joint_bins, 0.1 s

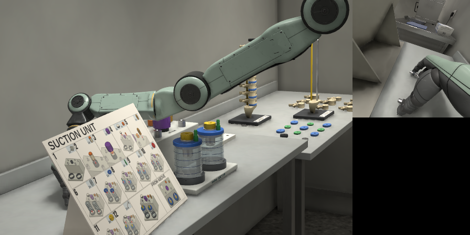R joints -7 54 34 41 -91 -63, 698 222 24, -34 8 -94, 24 97 -1, 76, tips 20 -9 148, 20 120 149, 8 53 76, -13 51 68. Torso joints 579. Base. Camera -106 1564 568, 35 -91 -22, -93 -35 -4

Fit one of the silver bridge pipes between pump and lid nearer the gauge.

128 127 131 128 126 129 137 128 128 128 128 128 128 128 128 128 128 128 128 128 128 128 128
